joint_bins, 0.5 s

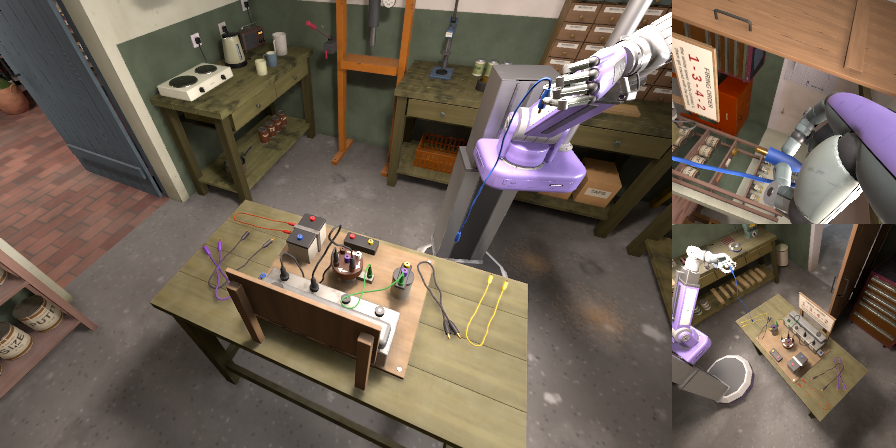R joints 7 135 51 -57 -82 -35, 483 -252 1490, -25 -88 -40, 95 -30 5, 0, tips 18 36 104, 19 59 104, 7 33 76, -8 30 69, -17 30 61. Torso joints 706. Base. Camera 1108 -571 1762, -69 -9 -72, -11 99 -2

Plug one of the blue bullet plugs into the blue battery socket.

128 128 128 128 128 128 0 128 128 128 128 128 128 128 128 128 128 128 128 128 128 128 128 128 128 128
